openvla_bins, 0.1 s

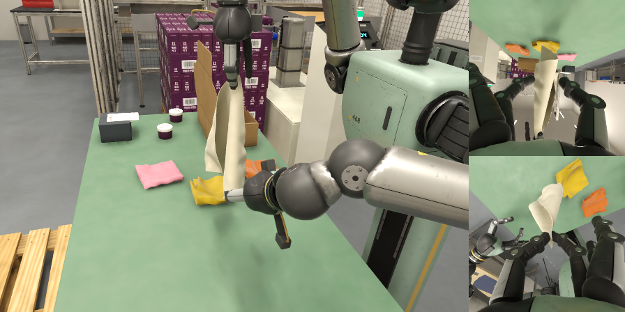R -2 -159 721, 1 88 47, 16 -46 87, 0, tips 0 -3 144, 23 78 145, 0 9 149, -23 78 145. L 33 72 684, -26 10 96, -95 12 -28, 40, tips 0 30 145, 23 -103 129, 0 -28 146, -23 -103 129. Base. Camera 587, 4 -88 -48

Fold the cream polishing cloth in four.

127 128 128 128 135 132 0 128 128 128 128 128 128 128 128 128 128 128 128 129 128 129 128 120 124 81 128 128 128 128 128 128 128 128 128 128 128 128 128 128 128
